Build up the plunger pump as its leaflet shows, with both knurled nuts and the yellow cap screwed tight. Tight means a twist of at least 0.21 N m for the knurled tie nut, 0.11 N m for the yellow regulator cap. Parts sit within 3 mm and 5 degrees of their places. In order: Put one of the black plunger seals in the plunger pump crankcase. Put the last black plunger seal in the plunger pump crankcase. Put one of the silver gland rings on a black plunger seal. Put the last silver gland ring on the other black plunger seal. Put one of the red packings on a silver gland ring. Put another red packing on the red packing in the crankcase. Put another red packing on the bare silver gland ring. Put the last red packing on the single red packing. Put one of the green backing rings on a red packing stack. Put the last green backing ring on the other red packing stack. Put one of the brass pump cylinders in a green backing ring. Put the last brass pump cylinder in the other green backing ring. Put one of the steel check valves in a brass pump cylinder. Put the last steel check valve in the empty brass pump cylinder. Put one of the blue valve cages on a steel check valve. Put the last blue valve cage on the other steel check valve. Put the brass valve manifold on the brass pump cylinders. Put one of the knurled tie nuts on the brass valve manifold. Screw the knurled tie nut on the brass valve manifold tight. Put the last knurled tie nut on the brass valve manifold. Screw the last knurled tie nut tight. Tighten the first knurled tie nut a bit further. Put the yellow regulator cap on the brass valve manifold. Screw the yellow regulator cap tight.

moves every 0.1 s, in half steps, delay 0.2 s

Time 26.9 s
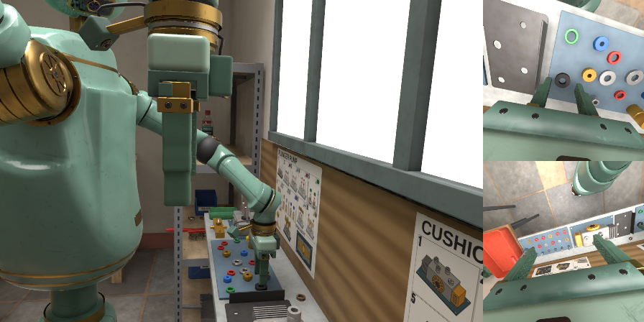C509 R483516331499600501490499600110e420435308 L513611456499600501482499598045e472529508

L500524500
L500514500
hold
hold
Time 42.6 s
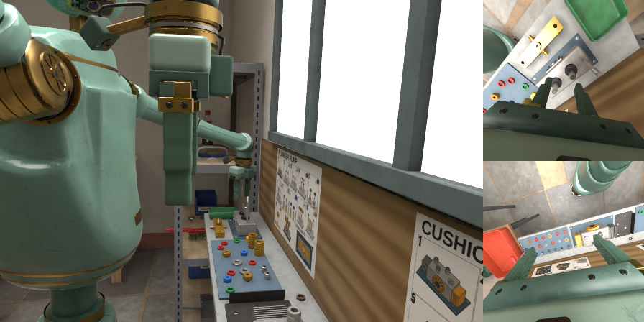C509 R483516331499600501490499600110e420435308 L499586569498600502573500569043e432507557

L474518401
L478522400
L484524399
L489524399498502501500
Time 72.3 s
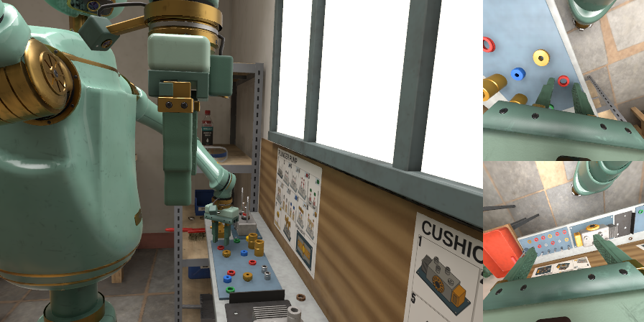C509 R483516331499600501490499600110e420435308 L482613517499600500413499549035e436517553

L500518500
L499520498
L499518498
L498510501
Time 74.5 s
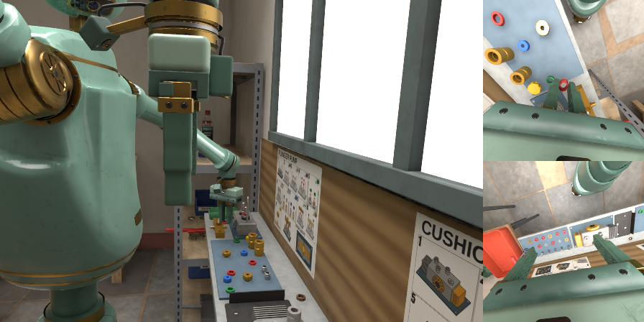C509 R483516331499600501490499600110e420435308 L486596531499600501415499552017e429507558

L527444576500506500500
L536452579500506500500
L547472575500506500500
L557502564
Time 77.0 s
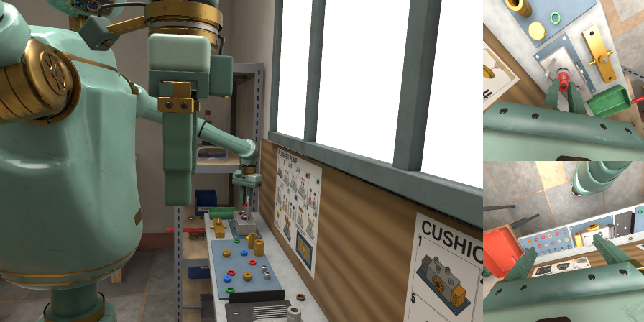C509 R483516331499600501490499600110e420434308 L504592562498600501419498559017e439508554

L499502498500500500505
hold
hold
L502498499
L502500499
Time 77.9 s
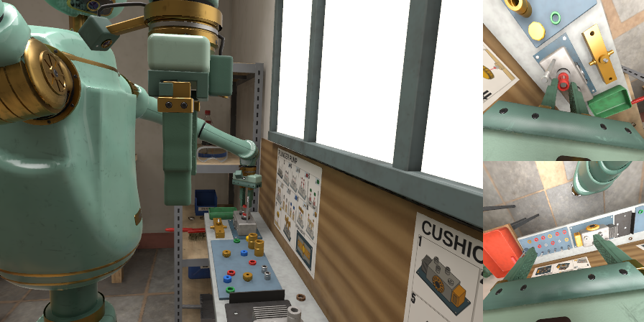C509 R483516331499600501490499600110e420434308 L504593562498600501419498559023e439508554

L500522500
L500520500
L500516500
L500510500
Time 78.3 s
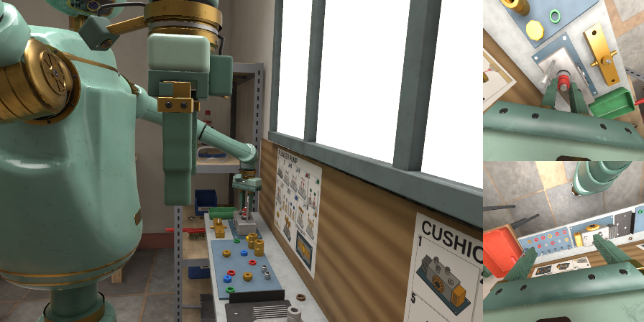C509 R483516331499600501490499600110e420434308 L504597562498600501419498559023e440510553

hold
hold
L500502500500500500511
hold
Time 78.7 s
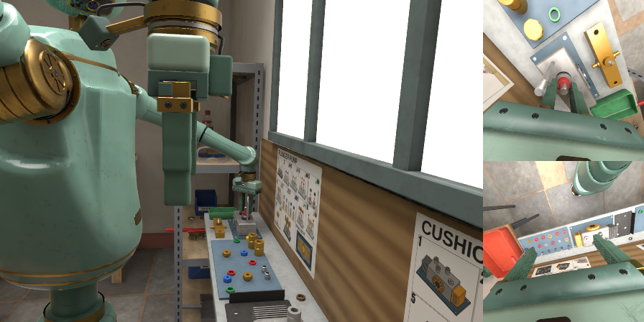C509 R483516331499600501490499600110e420434308 L504599562498600501419498559024e441511552

hold
hold
L498494501
L498476501
L499452498
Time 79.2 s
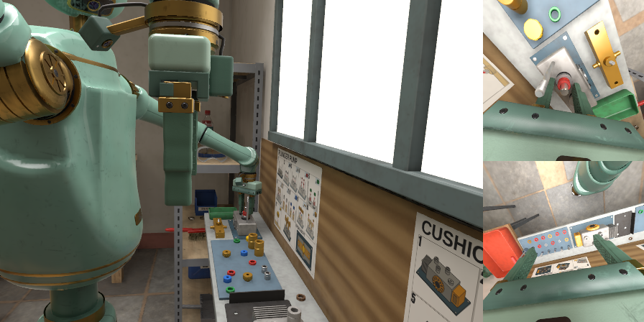C509 R483516331499600501490499600110e420434308 L504599562498600501419498559035e441511552

L500424496500502500500
L498404492500504500500
L498394480500508500500
L500394470500514500500
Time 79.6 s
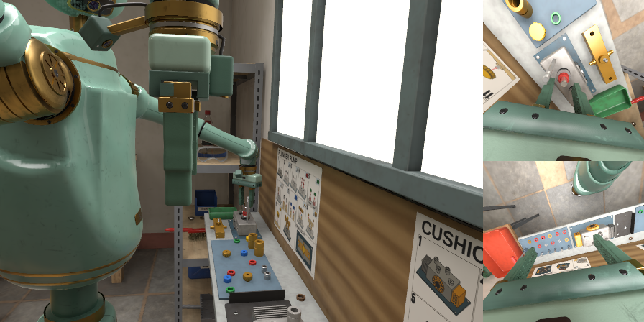C509 R484516331499600501490499600110e420434308 L504590562498600501420498559035e438507555

L501398456498518501500
L503406442499522503500
L504418427499526503500
L505432413499526503500
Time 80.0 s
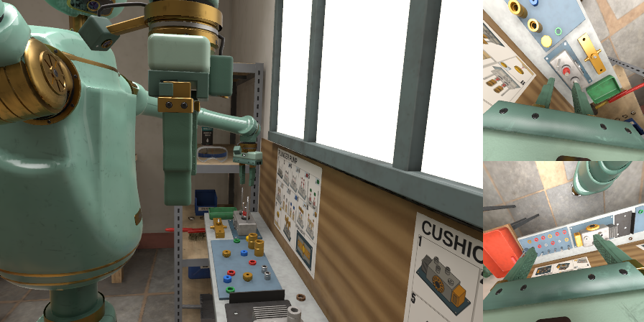C509 R483516331499600501490499600110e420434308 L504567555499600501425499567035e433499558

L506458401499526503500
L507484394498526501500e540490485
L507512391498526501500e542502482
L508534396498526501500
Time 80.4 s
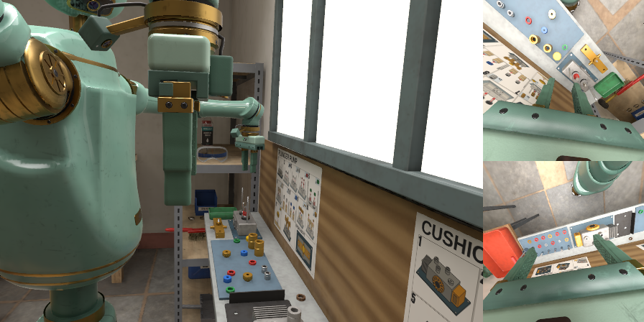C509 R483516331499600501490499600110e420434308 L506552534499600501441498581035e439494556

L506554406498526501500
L505568416498526501500
L506578426500526500500
L505586434499526498500
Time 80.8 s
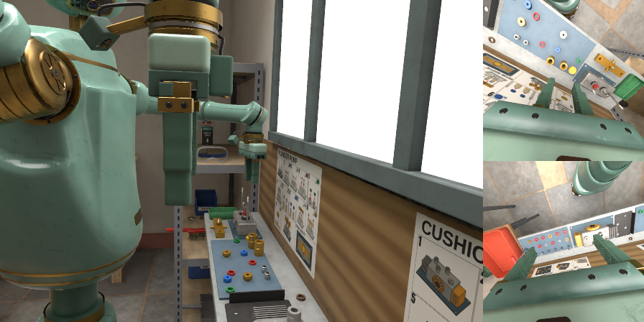C509 R483516331499600500490499600110e420434308 L507559515498600501456498590035e447498552

L504592441497526499500
L505598450499526498500
L504600457499522498500
L503602464499520498500
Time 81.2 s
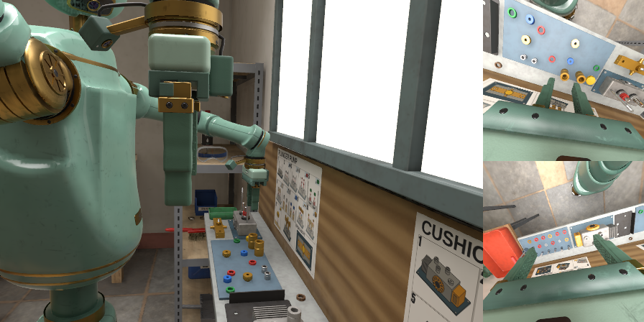C509 R483516331499600501490499600110e420434308 L508578500498600501475499597035e455508545

L503602476499514498500
L503598485499510498500
L501576493
L499550498
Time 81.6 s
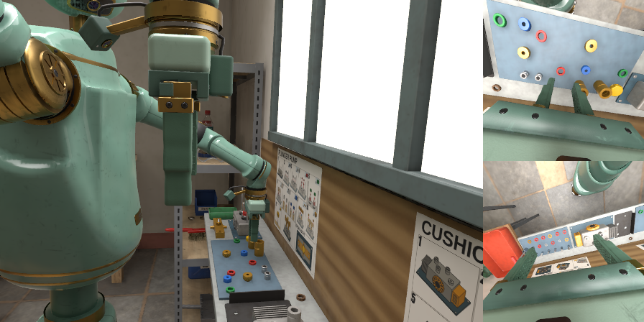C509 R483516331499600501490499600110e420434308 L509600492498600501489499599035e458521536

L501522502
L501506502
hold
hold
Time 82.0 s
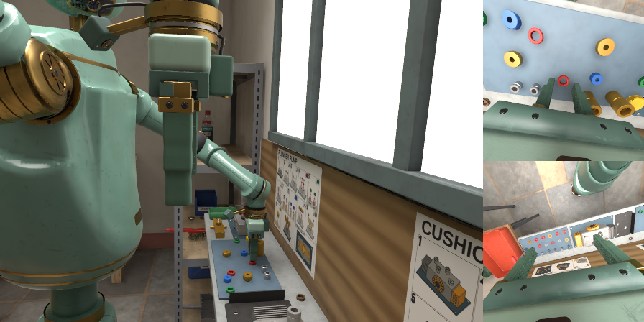C509 R483516331499600501490499600110e420434308 L509612491498600500492500600035e458527532

hold
L500508500
L500518500
L499522498
L500520500
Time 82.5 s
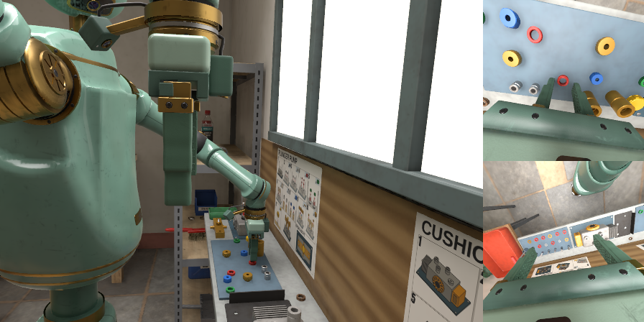C509 R483516331499600501490499600110e420434308 L509613491499600500492499600035e458527531

L500512500
hold
hold
hold
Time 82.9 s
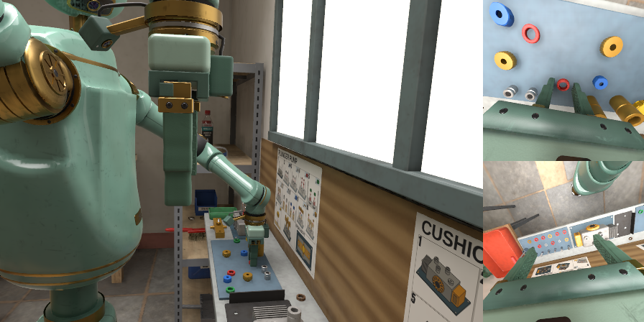C509 R483517331499600501490499600110e420434308 L509617491498600500492499600035e458530530

hold
L498498501500500500481
hold
hold
L500500500
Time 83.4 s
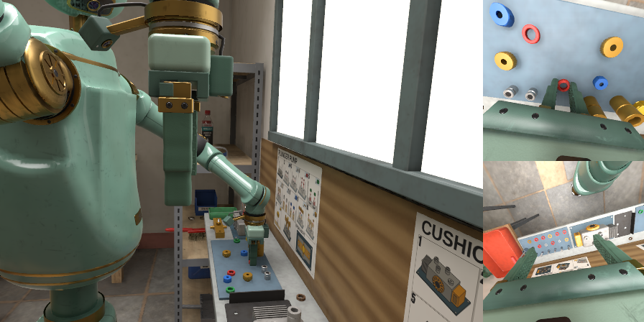C509 R483516331499600501490499600110e420434308 L509617491498600500492499600020e458530530

L499488503
L495468507
L483452527500504500500
L470446557500512500500
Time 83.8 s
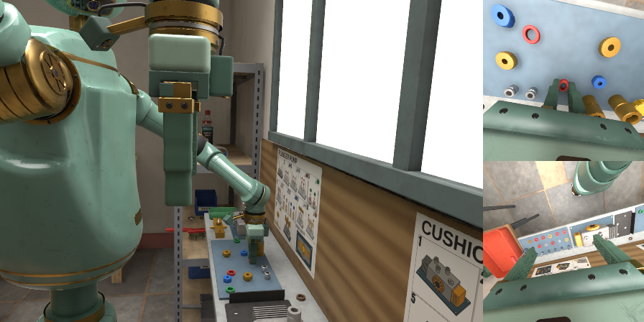C509 R484517331499600501490499600110e420434308 L509615491499600500491500600018e458529530

L461448580500520500500
L459454593501530502500
L465460596501536502500
L472464599500538500500
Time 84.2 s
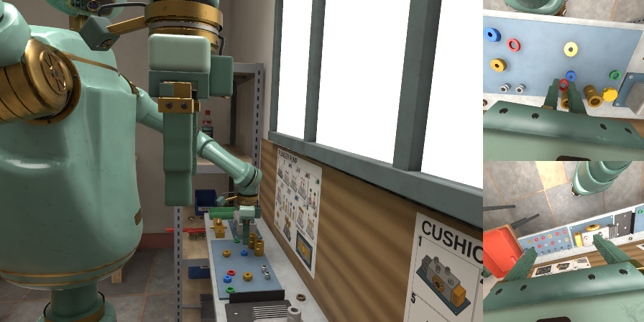C509 R483516331499600501490499600110e420434308 L502604505499600501503499600018e451522542

L476464604500538500500
L481466604499538503500
L488468604501538502500
L495470605500538500500
